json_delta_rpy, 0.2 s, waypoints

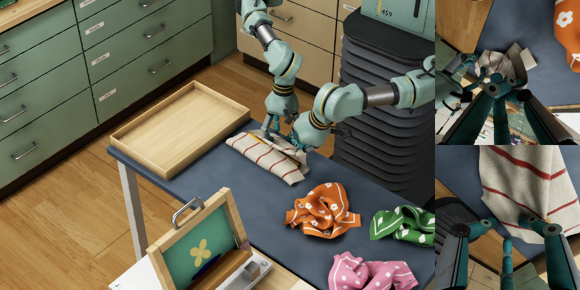R 558 -89 16, 8 -1 -100, 34 -94 4, 43, tips 0 -29 147, 26 15 146, -26 15 146. L 645 39 100, -4 -46 -88, 34 83 -45, 31, tips 0 -19 134, -4 21 134, 30 -1 127. Base. Camera 1747 852 1324, -53 -53 -66, -68 73 -5

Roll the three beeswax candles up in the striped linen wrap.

{"right": {"position": {"x": 1.7, "y": -0.6, "z": 0.6}, "rotation": {"roll": 0.8, "pitch": 3.3, "yaw": 0.0}, "grip": 0.31, "thumb": {"thumb_x": 0.0, "thumb_y": -0.3, "thumb_z": 0.1}, "index": {"index_x": 0.3, "index_y": 0.2, "index_z": 0.1}, "middle": {"middle_x": -0.3, "middle_y": 0.2, "middle_z": 0.1}}, "left": {"position": {"x": 0.1, "y": 0.1, "z": 0.0}, "rotation": {"roll": 0.1, "pitch": 0.0, "yaw": 0.0}, "grip": 0.33, "thumb": {"thumb_x": 0.0, "thumb_y": -7.0, "thumb_z": -6.7}, "index": {"index_x": -26.4, "index_y": -4.0, "index_z": -19.1}, "middle": {"middle_x": 0.0, "middle_y": 18.0, "middle_z": -8.2}}, "base": {"forward": -0.2, "left": 0.0, "turn_left": 0.0}}
